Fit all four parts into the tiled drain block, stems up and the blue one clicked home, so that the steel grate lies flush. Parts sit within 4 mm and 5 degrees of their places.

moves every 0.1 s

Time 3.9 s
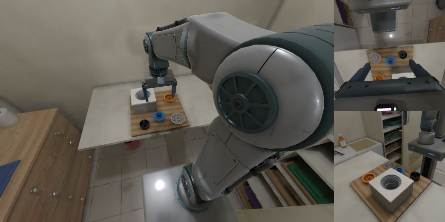C550 R493597352500600500402500479110e528519274

R500500500500500500460
R496506502500500500460
R489516505500500500460
R481528509500500500465
R475538512
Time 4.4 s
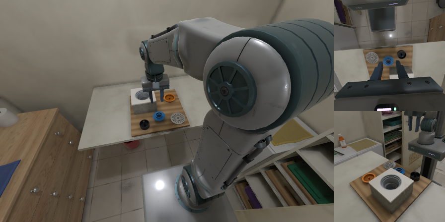C550 R488605355500600500402500479036e526519279

R473543513
R473544513
R474544512
R474545512
R474545512
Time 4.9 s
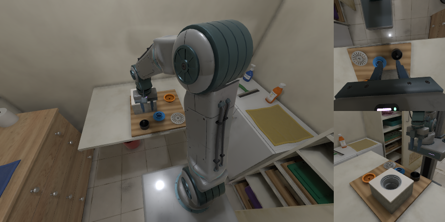C550 R474629361501600500402501478036e517524299

R475545511
R478545510
R481545509
R487537507
R493526503
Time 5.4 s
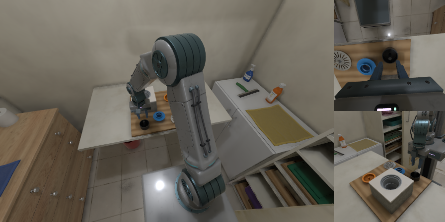C550 R464651366501600500402501478036e507533316

R498513501
R500505500
R500500500
hold
hold
hold
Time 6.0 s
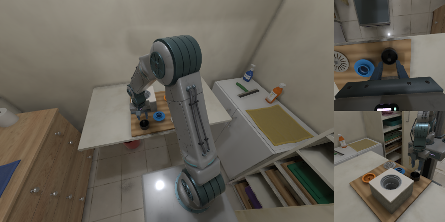C550 R464653366500600500402500478036e505534318

R500509500
R500518501
R500523501
R500521500
R500516499
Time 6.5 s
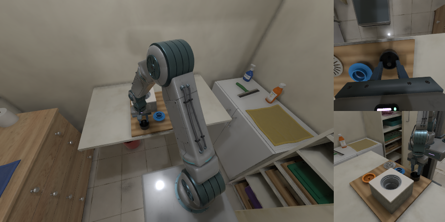C550 R464662366500600500402500478036e502538322

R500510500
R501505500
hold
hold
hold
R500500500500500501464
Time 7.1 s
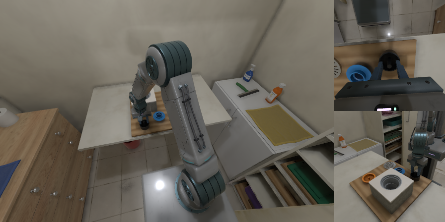C550 R464664366500600500402500478036e501539324

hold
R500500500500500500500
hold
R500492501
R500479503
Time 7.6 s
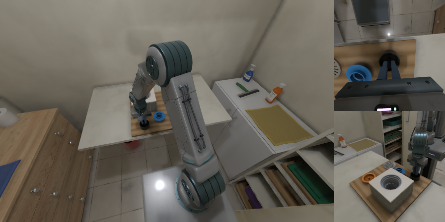C550 R464663366500600500402500478010e502539323

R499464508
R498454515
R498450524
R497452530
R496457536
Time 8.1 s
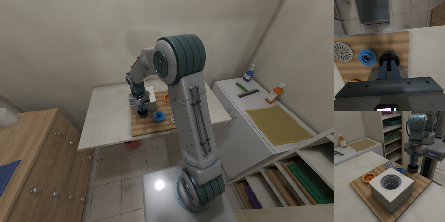C550 R462641376500600500402500478010e507534318

R496463543
R495473549
R494484553
R494497554
R495507553
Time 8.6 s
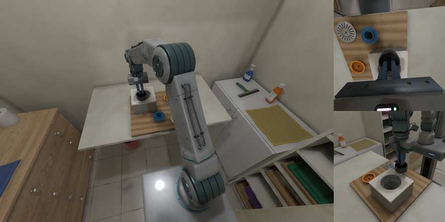C550 R460628401500600499402500478010e504544331

R496511544
R497510530
R498507515
R499503505
hold
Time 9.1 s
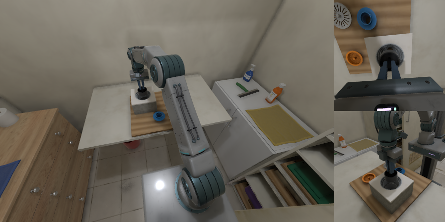C550 R458633415500600500402500478010e501555341

hold
R499513502
R498526504
R498535504
R499536502
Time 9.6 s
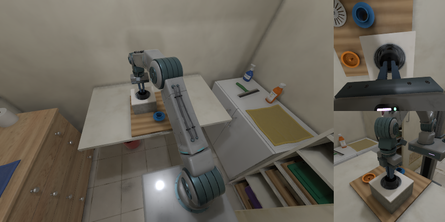C550 R458642416500600500402500478010e500559343

R500537500
R500537500
R500532500
R500525500
R500516500
